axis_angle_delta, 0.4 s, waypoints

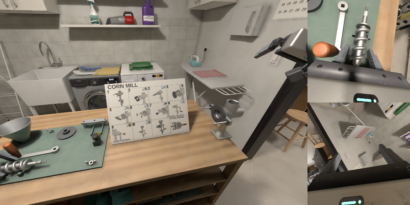R 596 -269 1264, 88 0 -47, 18 93 33, 110. L 237 637 901, 24 -52 -82, -91 -42 0, 53. Base. Head 14 32. Camera 127 22 1354, 82 20 -53, 24 -97 0

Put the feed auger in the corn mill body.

left position: -0.1 0.0 0.5; gripper: 0.0
base: 0.0 0.0 0.0
head: -0.1 0.0
